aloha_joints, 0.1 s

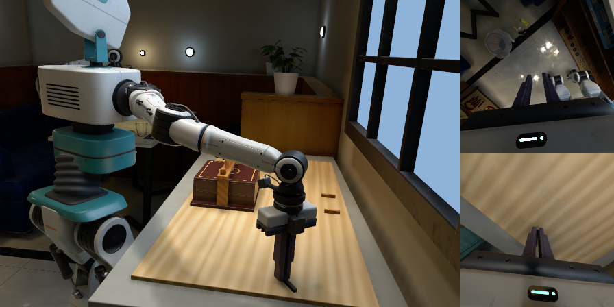R joints 94 127 -105 50 -84 79 44, -76 -792 27, 0 0 -100, 85 -53 0, 7. L joints 93 61 -72 111 -81 108 49, 407 294 213, 1 0 -100, -5 -100 0, 28. Torso joints 354. Base. Camera -768 -1063 519, 82 50 -27, 53 -85 4
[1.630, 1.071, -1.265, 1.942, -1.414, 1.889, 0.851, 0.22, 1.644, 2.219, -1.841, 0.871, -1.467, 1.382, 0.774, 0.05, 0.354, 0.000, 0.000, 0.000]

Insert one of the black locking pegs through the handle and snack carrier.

[1.630, 1.072, -1.265, 1.942, -1.414, 1.889, 0.850, 0.22, 1.623, 2.223, -1.818, 0.882, -1.463, 1.393, 0.779, 0.00, 0.354, 0.000, 0.000, 0.000]
